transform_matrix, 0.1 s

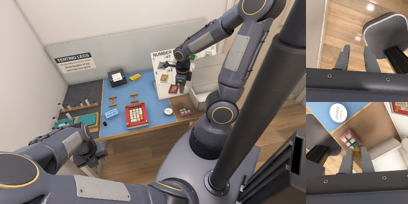R 293 -330 1014, 0 -1 -100, 29 -96 0, 15. L 383 200 975, 0 0 -100, -50 -87 0, 27. Base. Camera 0 252 1590, 47 -53 -71, -81 -58 -10
right matrix: 0.958 0.288 -0.004 0.293 0.288 -0.958 -0.005 -0.330 -0.005 0.004 -1.000 1.014; gripper: 0.015
left matrix: 0.867 -0.498 -0.001 0.383 -0.498 -0.867 0.000 0.200 -0.001 0.000 -1.000 0.975; gripper: 0.027
base: 0.000 0.000 0.000

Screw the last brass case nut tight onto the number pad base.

right matrix: 0.785 0.619 -0.003 0.306 0.619 -0.785 -0.006 -0.306 -0.006 0.003 -1.000 1.006; gripper: 0.008
left matrix: 0.867 -0.498 -0.001 0.383 -0.498 -0.867 0.000 0.200 -0.001 0.001 -1.000 0.975
